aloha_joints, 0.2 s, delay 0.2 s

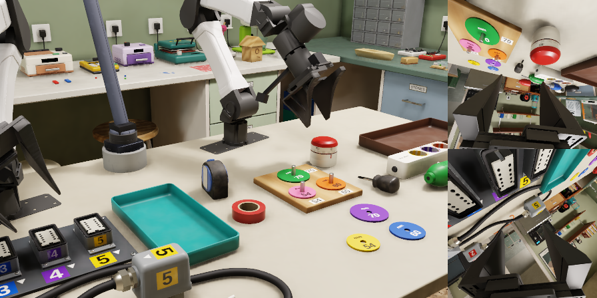R joints -36 -39 147 32 45 -9, 291 -326 110, 79 31 -54, -5 90 43, 75. L joints 0 -36 137 36 93 3, 309 307 118, 67 5 -74, -7 100 0, 75. Camera 934 -550 422, -69 64 -34, 68 73 0
[-0.002, -0.625, 2.398, 0.631, 1.619, 0.051, 1.00, -0.635, -0.673, 2.567, 0.550, 0.779, -0.164, 1.00]

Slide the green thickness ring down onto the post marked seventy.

[-0.047, -0.630, 2.382, 0.655, 1.620, 0.052, 1.00, -0.635, -0.673, 2.567, 0.550, 0.779, -0.164, 1.00]
